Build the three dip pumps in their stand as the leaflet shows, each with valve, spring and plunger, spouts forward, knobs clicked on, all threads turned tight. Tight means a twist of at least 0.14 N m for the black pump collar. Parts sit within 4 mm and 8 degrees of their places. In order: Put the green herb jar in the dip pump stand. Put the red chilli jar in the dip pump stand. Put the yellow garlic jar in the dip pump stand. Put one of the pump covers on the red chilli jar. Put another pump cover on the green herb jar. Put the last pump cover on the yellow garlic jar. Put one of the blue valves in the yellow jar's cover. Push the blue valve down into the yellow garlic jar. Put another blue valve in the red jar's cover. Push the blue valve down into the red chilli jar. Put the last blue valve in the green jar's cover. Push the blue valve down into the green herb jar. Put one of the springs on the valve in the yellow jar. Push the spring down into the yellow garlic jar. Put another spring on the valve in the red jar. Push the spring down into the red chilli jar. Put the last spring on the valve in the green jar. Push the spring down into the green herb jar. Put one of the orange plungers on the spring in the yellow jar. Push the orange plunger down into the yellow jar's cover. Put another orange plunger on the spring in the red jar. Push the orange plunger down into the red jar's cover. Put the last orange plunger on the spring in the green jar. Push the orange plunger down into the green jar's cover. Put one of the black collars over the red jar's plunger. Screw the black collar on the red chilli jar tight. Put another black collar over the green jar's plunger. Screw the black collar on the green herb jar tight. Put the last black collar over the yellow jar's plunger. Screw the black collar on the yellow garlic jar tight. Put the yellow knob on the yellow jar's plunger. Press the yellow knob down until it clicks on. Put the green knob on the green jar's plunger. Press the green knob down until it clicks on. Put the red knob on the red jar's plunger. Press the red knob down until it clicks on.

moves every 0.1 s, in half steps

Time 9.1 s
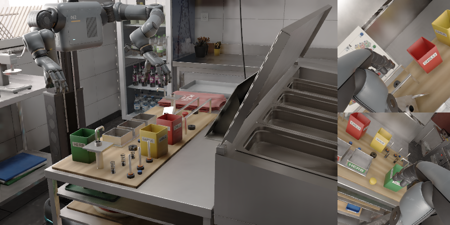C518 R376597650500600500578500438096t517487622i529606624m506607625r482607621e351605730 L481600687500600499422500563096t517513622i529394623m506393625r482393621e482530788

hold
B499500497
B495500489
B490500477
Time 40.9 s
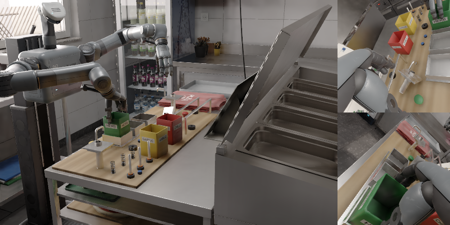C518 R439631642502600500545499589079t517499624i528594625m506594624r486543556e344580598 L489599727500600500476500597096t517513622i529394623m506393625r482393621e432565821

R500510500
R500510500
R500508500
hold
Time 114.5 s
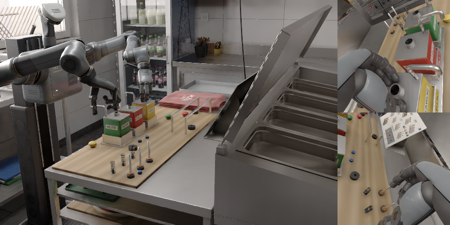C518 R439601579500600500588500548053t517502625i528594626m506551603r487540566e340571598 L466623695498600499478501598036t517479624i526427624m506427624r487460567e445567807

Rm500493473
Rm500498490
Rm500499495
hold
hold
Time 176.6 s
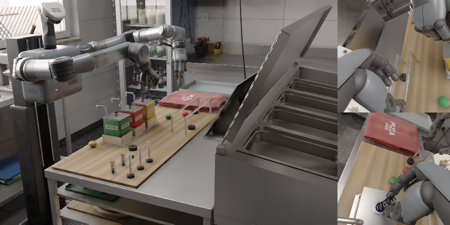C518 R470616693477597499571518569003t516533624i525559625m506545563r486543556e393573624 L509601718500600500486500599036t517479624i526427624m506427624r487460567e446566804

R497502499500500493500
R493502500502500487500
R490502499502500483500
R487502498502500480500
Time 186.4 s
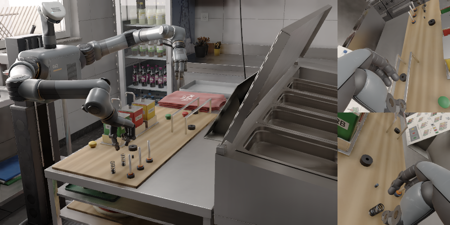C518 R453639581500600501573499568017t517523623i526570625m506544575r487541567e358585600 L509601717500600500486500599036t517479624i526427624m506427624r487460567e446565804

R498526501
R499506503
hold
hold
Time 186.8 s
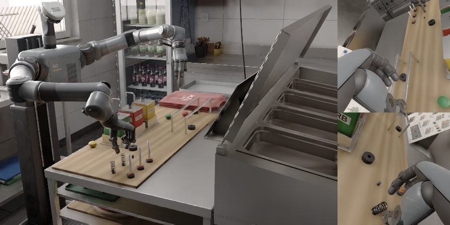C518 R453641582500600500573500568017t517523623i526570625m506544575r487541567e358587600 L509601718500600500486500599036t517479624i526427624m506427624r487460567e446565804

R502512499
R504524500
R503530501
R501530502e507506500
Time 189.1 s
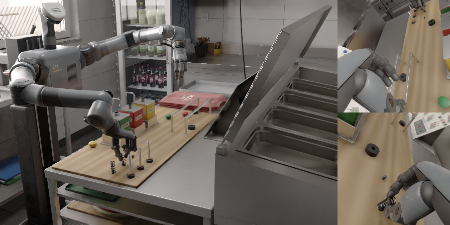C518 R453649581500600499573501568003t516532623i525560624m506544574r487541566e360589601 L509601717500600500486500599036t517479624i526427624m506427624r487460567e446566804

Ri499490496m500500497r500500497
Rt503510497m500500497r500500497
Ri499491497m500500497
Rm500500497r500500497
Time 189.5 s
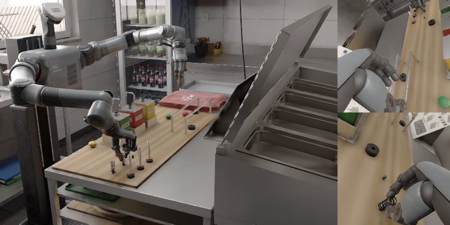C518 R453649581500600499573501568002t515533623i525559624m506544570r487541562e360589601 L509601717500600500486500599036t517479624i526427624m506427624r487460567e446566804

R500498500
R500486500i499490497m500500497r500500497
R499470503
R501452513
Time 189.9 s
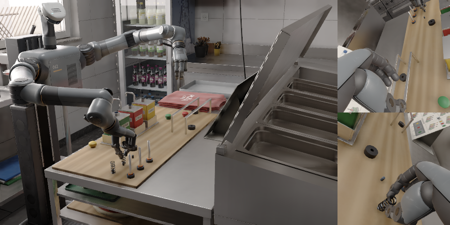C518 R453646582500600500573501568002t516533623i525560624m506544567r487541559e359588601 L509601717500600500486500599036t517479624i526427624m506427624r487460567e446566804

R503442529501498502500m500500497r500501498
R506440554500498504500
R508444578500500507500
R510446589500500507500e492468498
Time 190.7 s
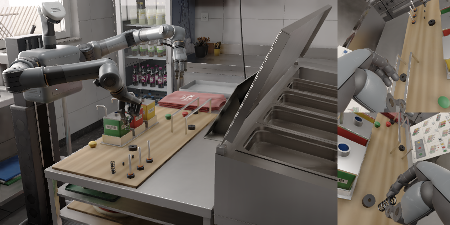C518 R456622612492600499572507569002t516533623i525560625m506544564r487542557e356577600 L509601717500600500486500599036t517479624i526427624m506427624r487460567e446565804

R511450591500500507500e521476509
R512454593500500507500
R511458595501498506500
R508466599501498506500
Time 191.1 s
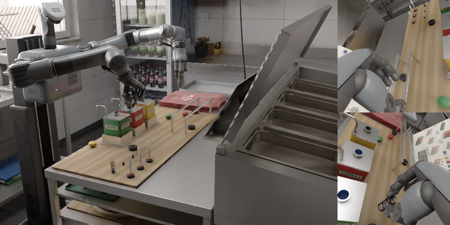C518 R458612633487599498572511569002t516533623i525560625m506545564r486543557e362573602 L509601717500600500486500599036t517479624i526427624m506427624r487460567e446565804

R509476601500500507500
R510484602499500505500e541484520
R511490604500500504500
R510492602501500506500
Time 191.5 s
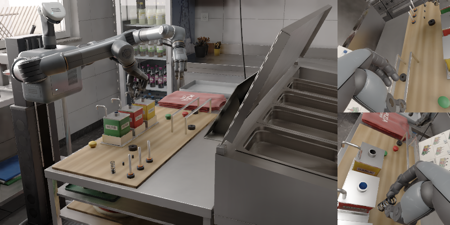C518 R460608655482598497571515569002t516533623i525560625m506545564r486543557e371570606 L509601717500600500486500599036t517479624i526427624m506427624r487460567e446565804

R509498592500500507500
R506514559
R502530524
R499522503
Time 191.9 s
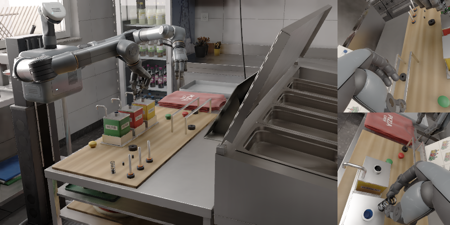C518 R462611669479598496571518568002t516533623i525560625m506545564r486543557e378571610 L509601718500600500486500599036t517479624i526427624m506427624r487460567e446565804

R499508498
hold
hold
hold
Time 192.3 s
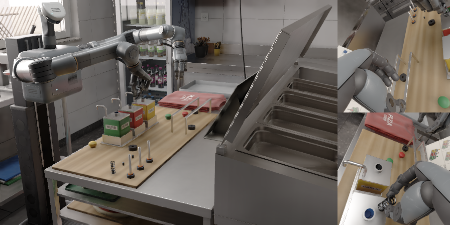C518 R462612668479598497571517569002t516533623i525560625m506545564r486543557e377571610 L509601717500600500486500599036t517479624i526427624m506427624r487460567e446565804

hold
R496500498t504509498i499489496
R492502498
R489502497502500499500
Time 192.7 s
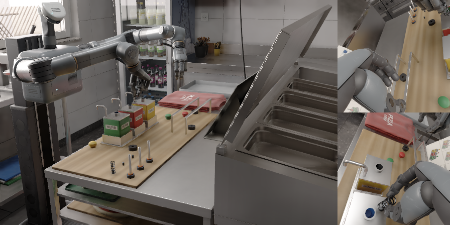C518 R461612668479598497571517569003t517533623i525560625m506545564r486543557e377571610 L509601717500600500486500599036t517479624i526427624m506427624r487460567e446565804

R489502497
R489502497503502501500
R487502498
R487504498503500501500e487494494
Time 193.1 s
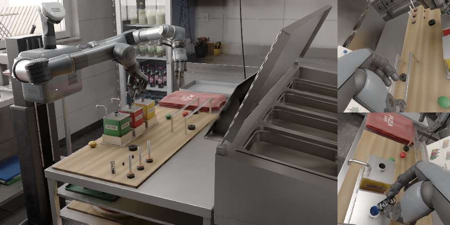C518 R458613668479598499571516568003t518533623i525560624m506545564r486543557e374572608 L509601717500600500486500599036t517479624i526427624m506427624r487460567e446565804

R489504497
R489502497502500499500
R489502497503500498500
R489502497
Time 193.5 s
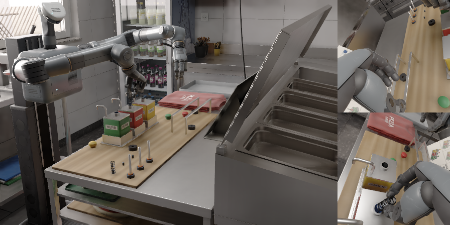C518 R456614667480598501571514569003t518533623i525560624m506545564r486543557e371571607 L509601718500600500486500599036t517479624i526427624m506427624r487460567e446565804

R493506500
R498508501
R500508500
R503506501
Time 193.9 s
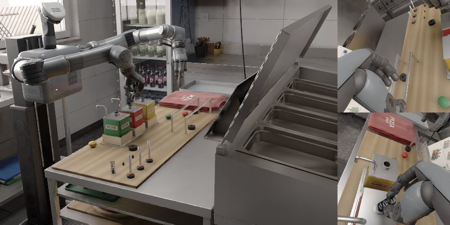C518 R455615667480598501571514569003t518533623i525560624m506545564r486543557e371572606 L509601717500600500486500599036t517479624i526427624m506427624r487460567e446565804

hold
R503502501
R504502500
R503502501500502500500
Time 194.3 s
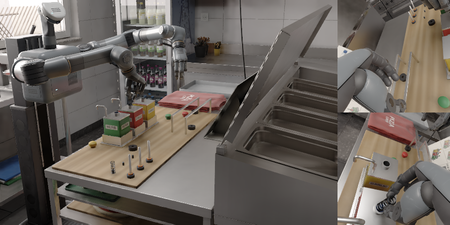C518 R456616667480598501571514569003t518533623i525560624m506545564r486543557e371572606 L509601717500600500486500599036t517479624i526427624m506427624r487460567e446565804

R500502500501502497500
R496502500500500493500
R493502500502500487500
R490502499502500483500t502511497i499490496
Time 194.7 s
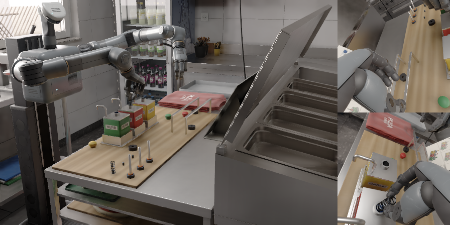C518 R456616667485599502572510568003t518533623i525560624m506545564r486543557e369573605 L509601718500600500486500599036t517479624i526427624m506427624r487460567e446565804

R487502498502500480500
R487504498502500480500
R490506499501500486500
R493508500501500490500
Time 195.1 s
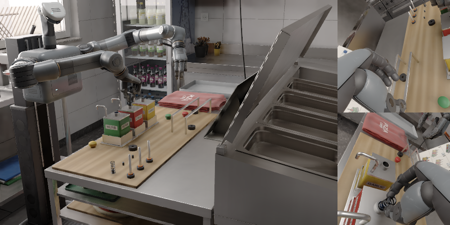C518 R454617667498600503573499568003t517533623i525559624m506545564r486543557e361574602 L509601717500600500486500599036t517479624i526427624m506427624r487460567e446565804

R497510499
R500510500
R500506500
hold
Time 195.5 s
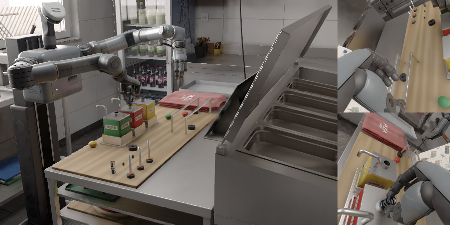C518 R454619667500600504573497568003t517533623i525560624m506545564r486543557e360575601 L509601717500600500486500599036t517479624i526427624m506427624r487460567e446565804

hold
Rt502508498i499493498
Rt501503499i500497499
Rt500499500i500501500
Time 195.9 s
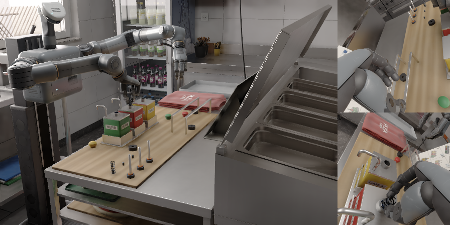C518 R453619667501600504573497568003t517533623i525560625m506545564r486543557e360575601 L509601717500600500486500599036t517479624i526427624m506427624r487460567e446565804

Rt500498500i500501500
Rt500498500i500502500
Rt500498500i500502500
Rt500494500i500506500m500500502r500499501
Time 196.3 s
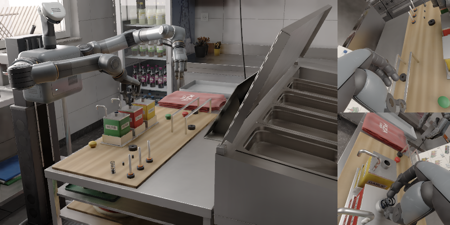C518 R453619667500600504573497568007t516530623i525562625m506545564r486543557e360575601 L509601717500600500486500599036t517479624i526427624m506427624r487460567e446565804

Rt500489500i501511500m500499505r500499505
Rt500484500i501516500m500500506r500499505
Rt501482500i502518500m500500506r500499505
Rt501481500i502519500m500500506r500499505
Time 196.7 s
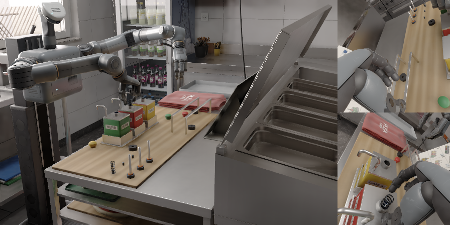C518 R453619667500600504573497568029t517515624i526578625m506544570r487541562e360575601 L509601717500600500486500599036t517479624i526427624m506427624r487460567e446565804

Rt500481500i502519500m500499505r500499505
Rt499486500
Rt500491500
hold
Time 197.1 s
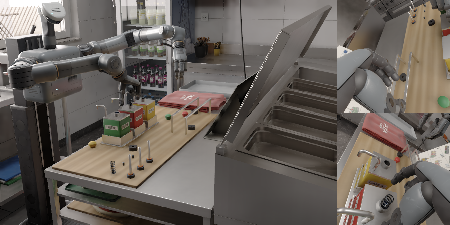C518 R453619667500600504573497568058t517495624i528597625m506543574r487540567e360575601 L509601717500600500486500599036t517479624i526427624m506427624r487460567e446565804

hold
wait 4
R500498500
R500486500
R500474500
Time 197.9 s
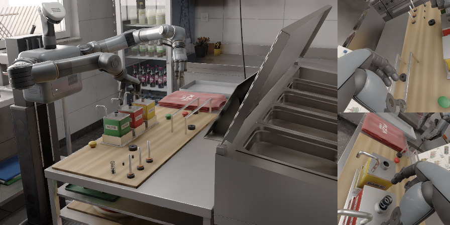C518 R454617667501600504573497568059t517495624i528597625m506543574r487540567e360574601 L509601717500600500486500599036t517479624i526427624m506427624r487460567e446565804

R496468498498500501500
R492470493497500502500
R488478486496500505500
R481490479492500507500
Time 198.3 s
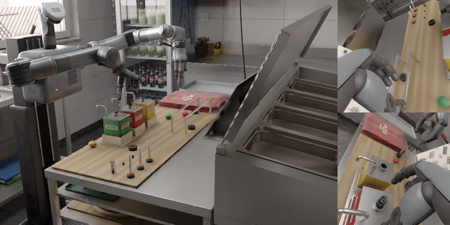C518 R452612665498600501573501568059t517495624i528597625m506543574r487540567e359572601 L509601718500600500486500599036t517479624i526427624m506427624r487460567e446565804

R480496473489500509500
R478498473489500509500
R479498475491500508500
R481498479492500507500e488484500
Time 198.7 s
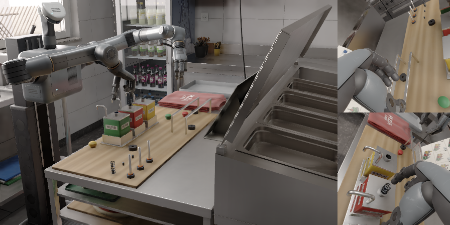C518 R447611659492599493573510568059t517495624i528597625m506543574r487540567e356570601 L509601717500600500486500599036t517479624i526427624m506427624r487460567e446565804

R489498488
hold
R502500499498498501500
R502500499
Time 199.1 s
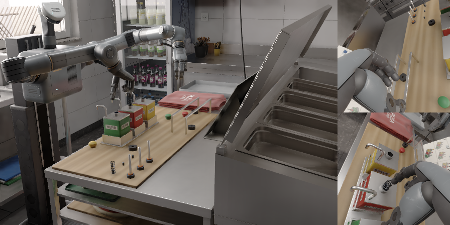C518 R446611658491599492572512568059t517495624i528597625m506543574r487540567e356568601 L509601717500600500486500599036t517479624i526427624m506427624r487460567e446565804

R500500500500500500500
R498502501
R498508501
R497518499
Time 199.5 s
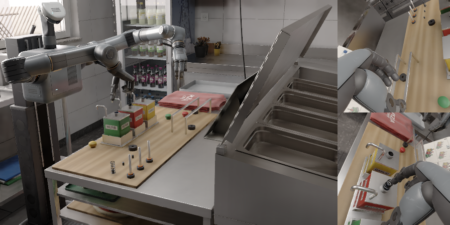C518 R446613658491599492572512568059t517495624i528597625m506543574r487540567e356568601 L509601717500600500486500599036t517479624i526427624m506427624r487460567e446565804

R499522498
R498522497
R497524495
R494532494
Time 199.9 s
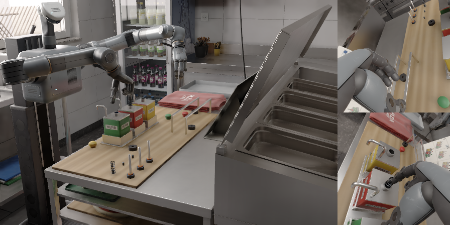C518 R446615657493600493573510568060t517495624i528600624m506543574r487540567e354570600 L509601718500600500486500599036t517479624i526427624m506427624r487460567e446565804

R495538496i500498501
R496542498i500496502
R500538500
R500540500
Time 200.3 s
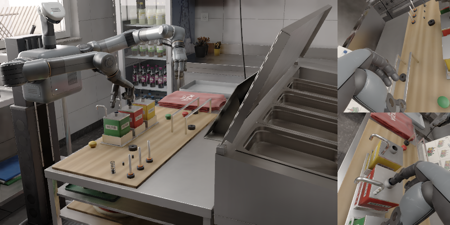C518 R445620657493600494572509568059t517495624i528598625m506543574r487540567e354572600 L509601718500600500486500599036t517479624i526427624m506427624r487460567e446565804

R499540498i500498500
R499540498i500498500
R499538498
R499538498
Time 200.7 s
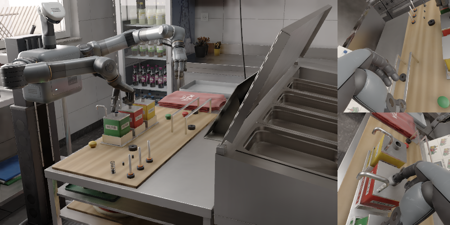C518 R446625657493600494572509568059t517495624i528597625m506543574r487540567e354574600 L509601718500600500486500599036t517479624i526427624m506427624r487460567e446565804

hold
hold
hold
R500506500
R502494503t500501500
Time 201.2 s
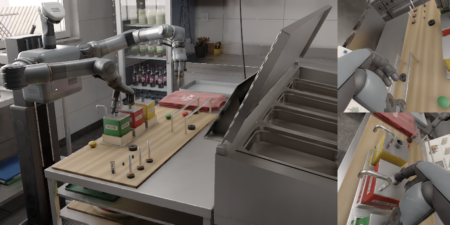C518 R446626657493600493572510568059t517494624i528597625m506543574r487540567e354574600 L509601718500600500486500599036t517479624i526427624m506427624r487460567e446565804

R502478503
R502466503
R499464503i500501500
R499468503
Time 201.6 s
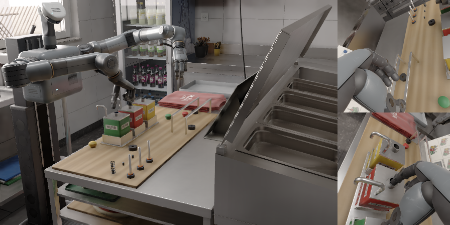C518 R446620658491599492572512568057t517495624i528596625m506543574r487540567e356572600 L509601718500600500486500599036t517479624i526427624m506427624r487460567e446565804

R500482500e498486501
hold
hold
hold
